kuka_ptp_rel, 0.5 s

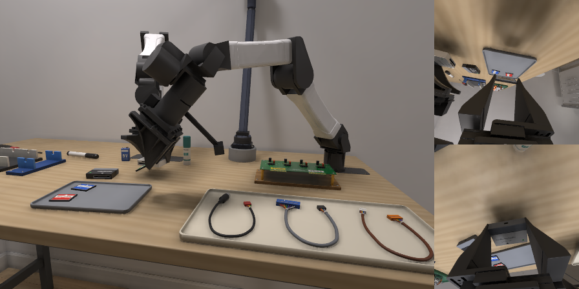R joints 20 -14 133 55 93 27, 228 -226 45, 10 -1 -99, 11 99 0, 69. L joints 46 48 49 48 67 -31, 420 -146 88, 7 -65 -76, 100 10 0, 42. Camera 938 99 235, -96 -20 -19, -20 98 1

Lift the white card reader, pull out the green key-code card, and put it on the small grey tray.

R: PTP_REL {A1 -0.01, A2 0.99, A3 5.07, A4 -5.61, A5 2.49, A6 11.07}
R: GRIP(59.1)
L: PTP_REL {A1 1.01, A2 5.73, A3 -3.69, A4 -3.22, A5 1.86, A6 3.89}
L: GRIP(32.2)
